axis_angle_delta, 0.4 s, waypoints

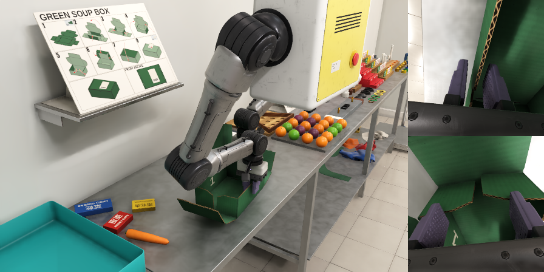R 303 -167 91, 1 0 -100, -98 -17 -1, 83. L 197 -58 63, 0 0 -100, 98 18 0, 24. Base. Camera -441 942 763, 60 -70 -39, -76 -65 0

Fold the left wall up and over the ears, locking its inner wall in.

right position: -0.4 -0.2 -1.1; rotation: -0.25 0.97 -0.05 0.8; gripper: 8.5
left position: 0.1 4.9 7.1; rotation: 0.01 0.01 1.00 15.0; gripper: 5.5
base: 0.0 0.0 0.0
